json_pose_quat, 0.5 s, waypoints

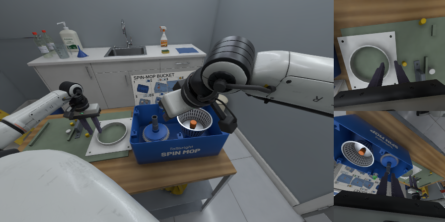R 392 211 292, 23 53 -82, -92 40 0, 12. L 278 615 57, 0 0 -100, -73 69 0, 36. Base. Head 34 40. Camera 140 48 568, 63 43 -65, 56 -83 0
{"right": {"position": [0.392, 0.211, 0.292], "rotation": [0.252, -0.523, 0.797, 0.165], "gripper": 0.012}, "left": {"position": [0.278, 0.615, 0.057], "rotation": [0.000, -0.396, 0.918, 0.002], "gripper": 0.036}, "base": [0.000, 0.000, 0.000], "head": [0.599, 0.701]}

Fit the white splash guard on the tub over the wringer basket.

{"left": {"position": [0.279, 0.614, 0.028], "rotation": [0.000, -0.400, 0.917, 0.002], "gripper": 0.030}}
